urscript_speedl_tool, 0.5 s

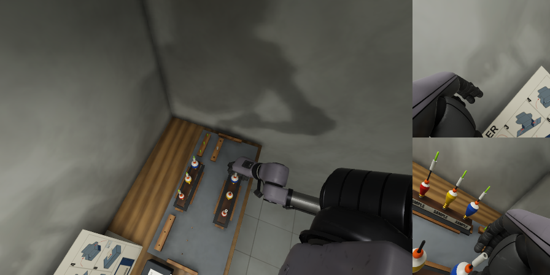R 134 812 272, -7 100 5, -81 -9 59, 28, tips 15 26 124, 22 68 125, 5 69 125, -11 40 66, -27 38 59. L -434 591 -174, 0 100 0, 81 0 -58, 96, tips 15 12 123, 26 -105 124, 5 -106 125, -16 -106 122, -40 -102 103. Base. Head -54 60. Camera 987, 0 87 50, 100 0 0

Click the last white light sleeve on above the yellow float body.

speedl(in_tool([-0.001, 0.005, -0.066, 0.00, 0.00, 0.00]), a=5) # right
rq_move(198) # right
set_thumb([0.000, 0.007, 0.000]) # right
set_index([0.000, -0.004, 0.000]) # right
set_middle([0.000, -0.003, -0.001]) # right
set_ring([0.000, 0.000, 0.000]) # right
set_little([0.000, 0.000, 0.000]) # right
speedl(in_tool([0.000, 0.000, 0.000, 0.00, 0.00, 0.00]), a=5) # left
rq_move(0) # left
set_thumb([0.000, 0.000, 0.000]) # left
set_index([0.000, 0.000, 0.000]) # left
set_middle([0.000, 0.000, 0.000]) # left
set_ring([0.000, 0.000, 0.000]) # left
set_little([0.000, 0.000, 0.000]) # left
set_base([0.000, 0.000, 0.000])
set_head([0.00, 0.00])
